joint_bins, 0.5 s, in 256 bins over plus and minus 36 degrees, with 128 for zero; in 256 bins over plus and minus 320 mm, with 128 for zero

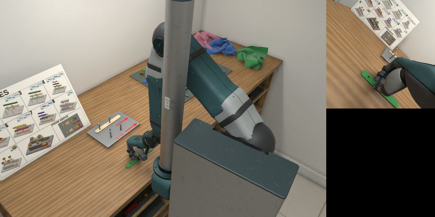R joints -85 49 134 -42 0, 82 416 16, 0 3 -100, 9 100 3, 5, tips 15 36 124, 24 55 125, 6 57 125. Torso joints 719. Base. Camera -511 -96 924, 64 42 -64, 57 -82 3

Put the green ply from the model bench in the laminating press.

129 97 139 148 127 1 128 128 128 128 128 128 128 128 128 128 128 128 128
